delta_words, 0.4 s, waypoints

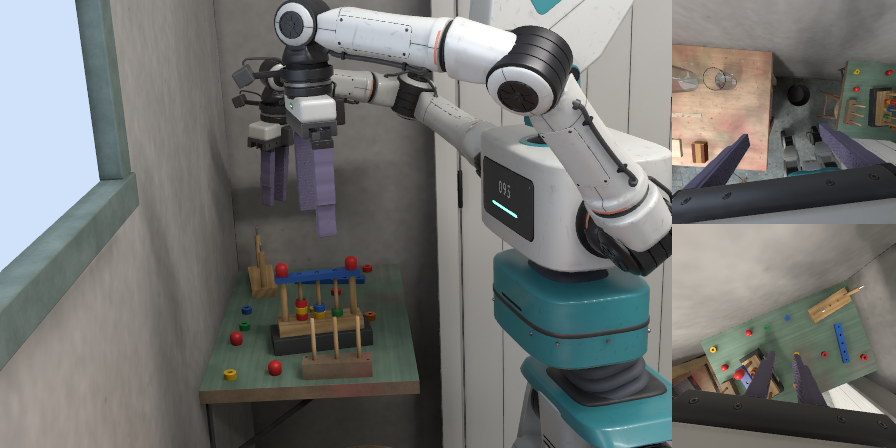R -158 471 1809, -10 99 7, 52 0 85, 32. L -46 335 1186, 0 100 0, -21 0 98, 128. Base. Camera 750, -2 28 96, 100 6 0

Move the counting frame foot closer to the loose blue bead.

R left 38 down 83 away 110 tipaway 3 cw 20 tipleft 3 L right 0 B500500500
